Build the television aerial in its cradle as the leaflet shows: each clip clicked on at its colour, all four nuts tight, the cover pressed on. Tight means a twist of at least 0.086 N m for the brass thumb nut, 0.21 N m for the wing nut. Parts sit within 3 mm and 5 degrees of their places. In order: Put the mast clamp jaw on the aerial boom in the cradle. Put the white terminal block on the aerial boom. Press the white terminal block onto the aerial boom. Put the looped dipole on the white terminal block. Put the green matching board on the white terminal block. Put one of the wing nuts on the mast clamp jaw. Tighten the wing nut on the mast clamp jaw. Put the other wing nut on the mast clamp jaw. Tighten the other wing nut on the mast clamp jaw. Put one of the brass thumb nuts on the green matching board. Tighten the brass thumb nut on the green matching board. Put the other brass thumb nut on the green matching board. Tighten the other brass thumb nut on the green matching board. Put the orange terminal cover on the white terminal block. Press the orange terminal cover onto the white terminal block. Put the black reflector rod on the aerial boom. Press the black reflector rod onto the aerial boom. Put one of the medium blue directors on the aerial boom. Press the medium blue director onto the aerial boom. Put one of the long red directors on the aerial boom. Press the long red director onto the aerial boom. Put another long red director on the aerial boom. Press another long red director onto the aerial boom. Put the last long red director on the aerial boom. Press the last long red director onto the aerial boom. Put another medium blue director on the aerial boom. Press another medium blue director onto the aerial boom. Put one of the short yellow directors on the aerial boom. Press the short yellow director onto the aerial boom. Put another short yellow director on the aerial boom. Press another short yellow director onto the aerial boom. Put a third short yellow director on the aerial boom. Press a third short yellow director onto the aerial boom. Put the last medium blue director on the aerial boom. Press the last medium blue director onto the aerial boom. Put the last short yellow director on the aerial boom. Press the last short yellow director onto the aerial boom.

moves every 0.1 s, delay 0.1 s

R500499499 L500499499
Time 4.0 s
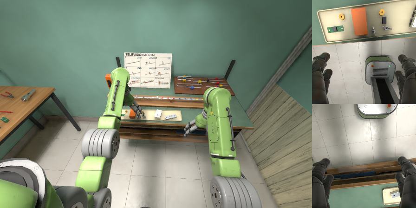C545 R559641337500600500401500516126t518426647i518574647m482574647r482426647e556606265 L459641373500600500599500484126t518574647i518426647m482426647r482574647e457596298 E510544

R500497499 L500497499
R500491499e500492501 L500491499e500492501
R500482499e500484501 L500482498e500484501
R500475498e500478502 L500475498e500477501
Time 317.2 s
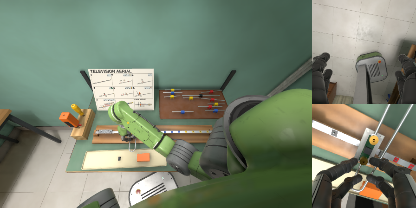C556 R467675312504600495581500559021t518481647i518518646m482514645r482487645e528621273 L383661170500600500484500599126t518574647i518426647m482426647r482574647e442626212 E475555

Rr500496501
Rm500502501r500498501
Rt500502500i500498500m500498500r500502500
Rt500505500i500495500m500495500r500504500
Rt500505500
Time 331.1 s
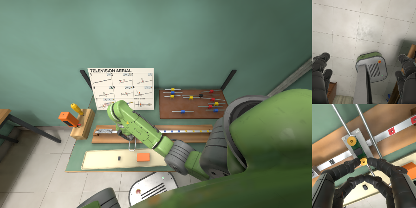C556 R462674312497600494586500449011t518487647i518513646m482507644r482494644e527627274 L383660170500600500484500599126t518574647i518426647m482426647r482574647e442625212 E475555

R502499500
R502499500
Rt500504498i500495498m500500499
Rt500502499i500498499m500500499
R502500500500495500500t500499500i500501500m500501500r500499500
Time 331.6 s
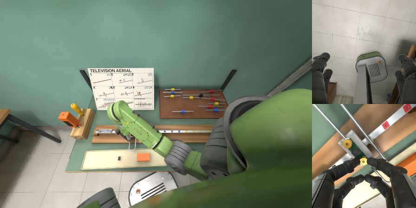C556 R462674312497600495580500440012t518486647i518513646m482508644r482493644e527628274 L383660170500600500484500599126t518574647i518426647m482426647r482574647e442625212 E475555

R505500499500475500500t500499500i500502500m500502501
R508500497500454500500t500498500i500502500m500502501r500497500
R509500497500443500500t500498500i500502500m500503500r500497500
R509499499500440500500t500497500i500502500m500504500r500496500
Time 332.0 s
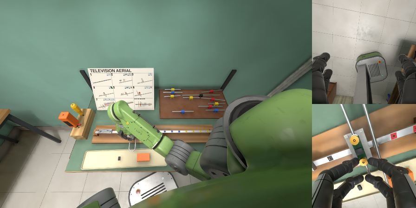C556 R464674312500600494600500491016t518483647i518516646m482510645r482490644e527625274 L383660170500600500484500599126t518574647i518426647m482426647r482574647e442625212 E475555

R509499501500439500500t500498500m500505500r500496501
R509499503500444500500i500501500m500505501r500495502
R506500502500464500500i500501500m500505502r500495502
R503500501500486500500r500496502
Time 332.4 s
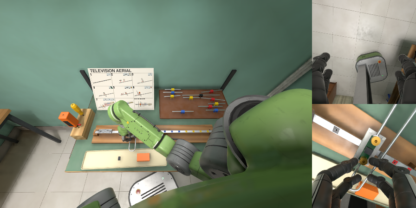C556 R467674313504600495579500561020t518482647i518517646m482515645r482485645e528620273 L383660170500600500484500599126t518574647i518426647m482426647r482574647e442625212 E475555

Rm500503501r500497501
hold
Rt500504500i500497500m500498500r500502500
Rt500506500i500495500m500495500r500504500
R501499500
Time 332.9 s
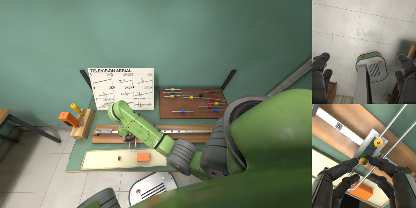C556 R467674313504600495578500563015t518485647i518516647m482516646r482484646e528620273 L383660170500600500484500599126t518574647i518426647m482426647r482574647e442625212 E475555

Rt500503499i500497499m500497499r500503499
Rt500505497i500493497m500493497r500507497
Rt500508496i500489495m500490496r500510496
R501499499500505500500i500489495m500491496r500509496
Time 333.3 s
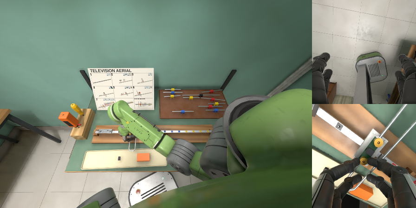C556 R467674313504600495578500563011t518487646i518513646m482508644r482491644e528620273 L383660170500600500484500599126t518574647i518426647m482426647r482574647e442625212 E475555

R498499498500525500500t500508497
R495499497500547500500t500509497i500488496m500495498r500505498
R493499498500558501500
R493499499500560501500
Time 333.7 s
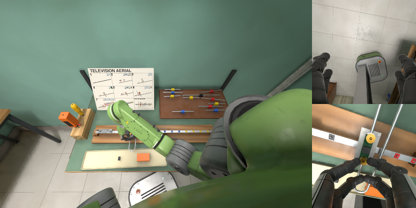C556 R465674312501600494599500511010t518487646i518513646m482506643r482494643e527624274 L383660170500600500484500599126t518574647i518426647m482426647r482574647e442625212 E475555

R493499501500560500500i500488495
R494500502500556500500i500489496m500496499r500504499
R497500502500536500500t500508497i500490496m500497499r500503499
R500499501500514500500t500507497i500491496m500498499
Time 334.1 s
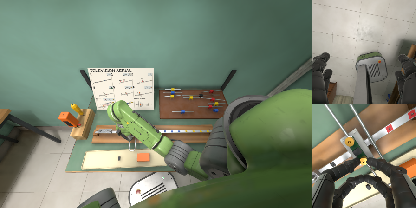C556 R462674312497600495581500441010t518487647i518513646m482506644r482493644e526629274 L383660170500600500484500599126t518574647i518426647m482426647r482574647e442625212 E475555

Ri500492497m500499499r500502499
Rt500506498i500493498r500501500
Rt500505498i500495498m500499500
Rt500502499i500498499m500499500r500501500
R502500499500495500500t500499500i500500499m500500501r500500499
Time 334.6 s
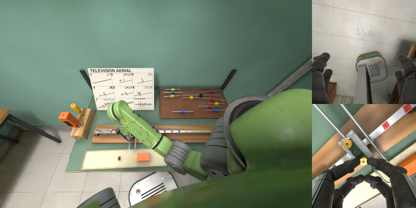C556 R461674313497600495580499440011t518486647i518513646m482507644r482493644e526628275 L383660170500600500484500599126t518574647i518426647m482426647r482574647e442625212 E475555

R505500498500475500500t500499500i500501500m500501500r500499500
R508500497500454500500t500498500i500502500m500502500r500498500
R509499498500443500500t500498500i500502500m500503499r500497500
R509499499500440500500t500497500i500503500m500503500r500496500e503483498 Le500501500
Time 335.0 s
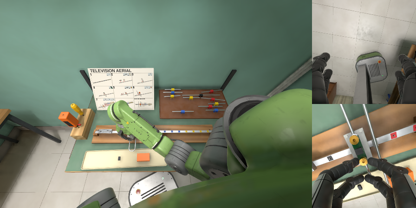C556 R464674312500600493600499491016t518484647i518515646m482509644r482491644e527625274 L383660170500600500484500599126t518574647i518426647m482426647r482574647e442625212 E475555

R510500501500439500500i500502500m500503500r500496500
R509500502500443500500m500505501r500495501
R506500502500464500500i500501500m500506502r500494502
Rm500505502r500495502
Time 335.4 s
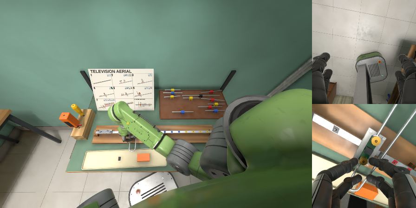C555 R467675313505600495579499561020t518481647i518517646m482514645r482486645e528621273 L383661170500600500484500599126t518574647i518426647m482426647r482574647e441626212 E475555

R501499500500498500500m500504502r500496502
R501500500
hold
Rt500504499i500498500m500498500r500502500
Rt500506500i500496500m500495500r500505500
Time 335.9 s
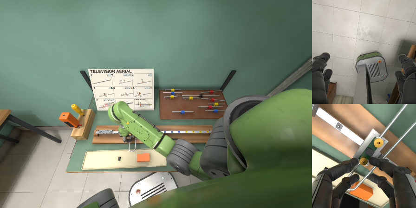C556 R467675313505600495578499563020t518482647i518518646m482517647r482483646e528621273 L383661170500600500484500599126t518574647i518426647m482426647r482574647e441626212 E475555

hold
Rt500501500i500499500m500499500r500501500
R502500500500501501500t500503498i500495498m500496498r500504498
Rt500507496i500490496m500491496r500508496
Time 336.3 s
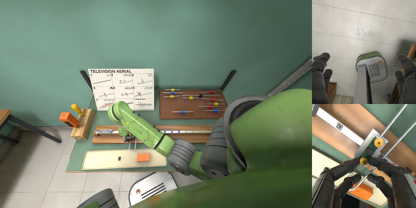C556 R467675313504600495578500562014t518485647i518515646m482513646r482487646e528621273 L383661170500600500484500599126t518574647i518426647m482426647r482574647e442626212 E475555

R501500500500504500500t500508496i500489495m500489495r500510495
R498500498500524500500t500509497i500488496m500491497r500509497
R495499497500547500500 Le500497501
R493499498500558500500i500489496m500495498
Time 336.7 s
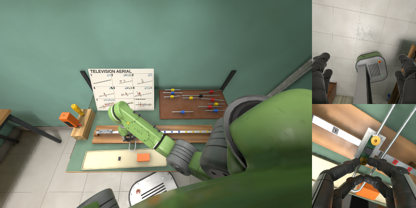C556 R466675312503600494591500542011t518486646i518513646m482506643r482493643e528622273 L383661170500600500484500599126t518574647i518426647m482426647r482574647e441626212 E475555

R493500500500560501500
R493500502500561501500
R494500503500556500500
R497499502500536500500i500491497m500496499r500503499
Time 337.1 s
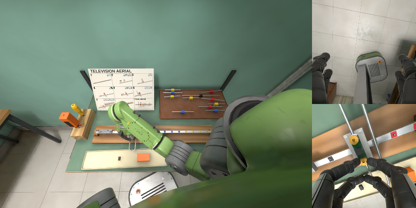C556 R462675312497600495586500449010t518486646i518513646m482506644r482494644e527628274 L383661170500600500484500599126t518574647i518426647m482426647r482574647e442625212 E475555

hold
hold
R501499500500500500500t501507498i500492497m500497499r500503499
Rt501506498m500498499r500502499
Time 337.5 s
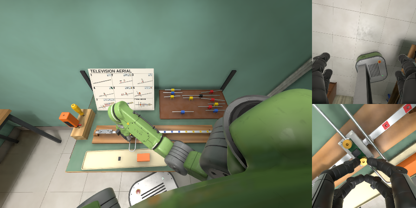C556 R462675313496600495580500439011t518487647i518513646m482506644r482493644e527629274 L383661170500600500484500599126t518574647i518426647m482426647r482574647e442625212 E475555

Rt500504498i500494498m500499499r500501499
Rt500502499i500498499r500501499
R502500499500495500500t499500500i500501500m500501500r500499500
R505500498500475500500t500499500i500501500
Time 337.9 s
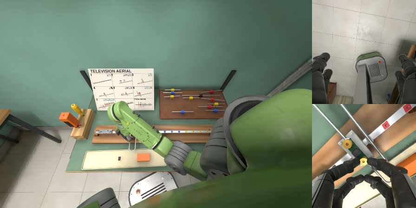C556 R461675312497600495581500441013t518486647i518514646m482507644r482492644e527629274 L383661170500600500484500599126t518574647i518426647m482426647r482574647e442625212 E475555

R508500497500454500500t500498500i500502500m500502500r500498500
R510500498500443500500t500498499m500503500r500497500
R510500499500440500500t500497499i500503499m500503500r500497500
R509500501500439500500t500498500i500502500m500506501r500495501
